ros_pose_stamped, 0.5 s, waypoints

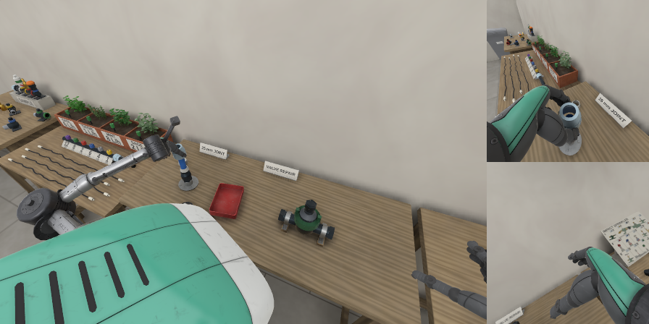R 441 -331 316, 61 70 -37, 79 -54 28, 96, tips 15 -12 123, 21 106 124, 4 106 125, -13 107 122, -28 104 102. L 447 479 194, 58 -1 -82, -3 -100 0, 42, tips 15 -17 124, 24 -73 125, 7 -75 125, -10 -42 56, -22 -41 51. Base. Camera 80 -144 748, 57 46 -68, 60 -80 -4
right_pose: {position: {x: 0.4408, y: -0.3310, z: 0.3156}, orientation: {x: -0.691, y: -0.454, z: -0.542, w: 0.153}}
right_gripper: {position: 0.0960}
right_thumb: {thumb_x: 0.0149, thumb_y: -0.0120, thumb_z: 0.1231}
right_index: {index_x: 0.0211, index_y: 0.1056, index_z: 0.1242}
right_middle: {middle_x: 0.0040, middle_y: 0.1063, middle_z: 0.1253}
right_ring: {ring_x: -0.0125, ring_y: 0.1067, ring_z: 0.1216}
right_little: {little_x: -0.0281, little_y: 0.1044, little_z: 0.1022}
left_pose: {position: {x: 0.4468, y: 0.4788, z: 0.1936}, orientation: {x: 0.953, y: -0.014, z: 0.303, w: 0.003}}
left_gripper: {position: 0.0423}
left_thumb: {thumb_x: 0.0149, thumb_y: -0.0167, thumb_z: 0.1242}
left_index: {index_x: 0.0239, index_y: -0.0732, index_z: 0.1252}
left_middle: {middle_x: 0.0067, middle_y: -0.0747, middle_z: 0.1253}
left_ring: {ring_x: -0.0104, ring_y: -0.0421, ring_z: 0.0562}
left_little: {little_x: -0.0218, little_y: -0.0412, little_z: 0.0510}
base: {forward: 0.0000, left: 0.0000, turn_left: 0.000}

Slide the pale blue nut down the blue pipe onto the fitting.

right_pose: {position: {x: 0.4409, y: -0.3313, z: 0.3153}, orientation: {x: -0.691, y: -0.453, z: -0.542, w: 0.153}}
left_pose: {position: {x: 0.4474, y: 0.4783, z: 0.1674}, orientation: {x: 0.953, y: -0.014, z: 0.303, w: 0.003}}
left_gripper: {position: 0.0273}
left_thumb: {thumb_x: 0.0153, thumb_y: -0.0290, thumb_z: 0.1223}
left_index: {index_x: 0.0227, index_y: -0.0674, index_z: 0.1244}
left_middle: {middle_x: 0.0065, middle_y: -0.0676, middle_z: 0.1243}
left_ring: {ring_x: -0.0106, ring_y: -0.0423, ring_z: 0.0560}
left_little: {little_x: -0.0211, little_y: -0.0404, little_z: 0.0516}
